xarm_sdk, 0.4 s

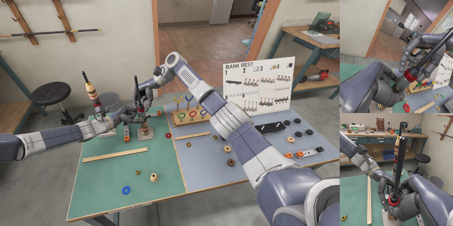R 620 4 187, -41 28 -87, 57 82 0, 20, tips 15 22 125, 15 71 126, 7 44 74, -10 40 66, -21 39 59. L 618 10 128, -9 -92 -38, -100 10 0, 14, tips 15 -26 125, 15 -65 126, 6 -45 63, -10 -43 56, -22 -42 50. Base. Head -12 45. Camera 115 -16 646, 69 -15 -71, -21 -98 0
right.set_servo_cartesian([620.0, 3.6, 186.6, -179.9, -30.0, 145.1])
right.set_gripper_position(176)
right.move_thumb(14.6, 22.5, 124.6)
right.move_index(15.1, 71.1, 126.0)
right.move_middle(6.6, 43.6, 74.0)
right.move_ring(-9.7, 40.3, 65.8)
right.move_little(-21.4, 38.7, 59.3)
left.set_servo_cartesian([618.5, 10.1, 127.6, 179.4, -67.9, -95.2])
left.set_gripper_position(126)
left.move_thumb(15.4, -25.5, 124.8)
left.move_index(15.3, -64.7, 125.7)
left.move_middle(6.4, -44.9, 62.5)
left.move_ring(-10.3, -42.8, 55.6)
left.move_little(-22.1, -41.7, 50.5)
base.move(0.0, 0.0, 0.0)
head.move(-11.9, 45.1)

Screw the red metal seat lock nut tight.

right.set_servo_cartesian([619.4, 2.9, 186.5, -179.8, -30.0, 137.9])
right.set_gripper_position(8)
right.move_thumb(14.6, 26.1, 123.8)
right.move_index(15.1, 63.9, 125.2)
right.move_middle(5.7, 43.7, 74.6)
right.move_ring(-9.7, 40.5, 65.9)
right.move_little(-21.2, 38.6, 59.3)
left.set_servo_cartesian([618.2, 10.3, 127.4, 179.4, -67.9, -95.1])
left.set_gripper_position(1)
left.move_thumb(16.6, -39.6, 121.5)
left.move_index(17.7, -48.0, 120.5)
left.move_middle(6.4, -45.0, 62.6)
left.move_ring(-10.4, -43.0, 55.2)
left.move_little(-21.6, -41.7, 50.5)
base.move(0.1, 0.0, 0.0)
